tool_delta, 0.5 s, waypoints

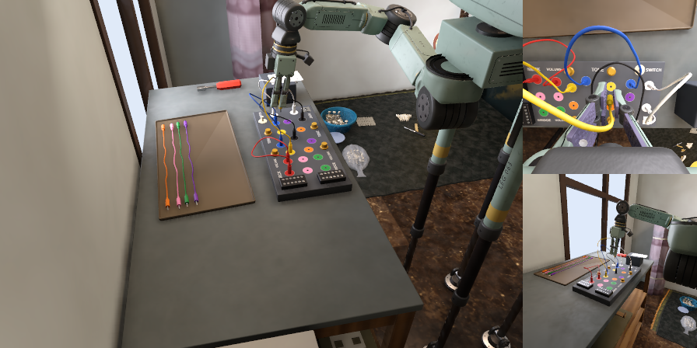R 19 586 1067, -14 99 -3, -16 0 99, 10. Base. Camera 728, -3 63 78, 100 5 0

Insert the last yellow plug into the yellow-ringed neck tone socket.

R489502558500504500496 B500500500
